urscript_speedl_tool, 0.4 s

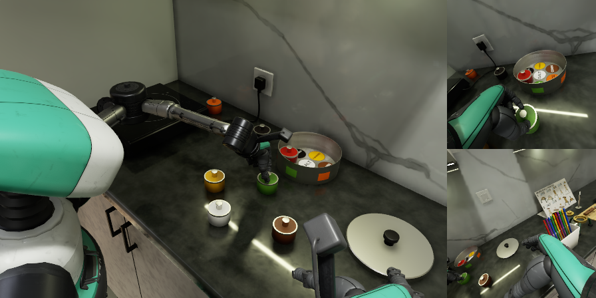R 157 382 269, -2 59 80, 100 5 -1, 96, tips 15 -12 123, 21 106 124, 4 106 125, -13 107 122, -28 104 102. L 126 617 760, 27 96 -6, -22 0 -97, 13, tips 15 -28 124, 15 -69 125, 7 -43 74, -9 -40 66, -21 -39 60. Base. Camera 1552, 0 58 82, 100 -1 0

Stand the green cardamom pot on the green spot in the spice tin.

speedl(in_tool([0.000, 0.000, 0.000, 0.00, 0.00, 0.00]), a=5) # right
rq_move(0) # right
set_thumb([0.000, 0.000, 0.000]) # right
set_index([0.000, 0.000, 0.000]) # right
set_middle([0.000, 0.000, 0.000]) # right
set_ring([0.000, 0.000, 0.000]) # right
set_little([0.000, 0.000, 0.000]) # right
speedl(in_tool([0.000, 0.000, 0.000, 0.00, 0.00, 0.00]), a=5) # left
rq_move(242) # left
set_thumb([0.001, -0.011, 0.000]) # left
set_index([0.000, 0.009, 0.000]) # left
set_middle([0.000, 0.000, 0.000]) # left
set_ring([0.000, 0.000, 0.000]) # left
set_little([0.000, 0.000, 0.000]) # left
set_base([0.000, 0.000, 0.000])
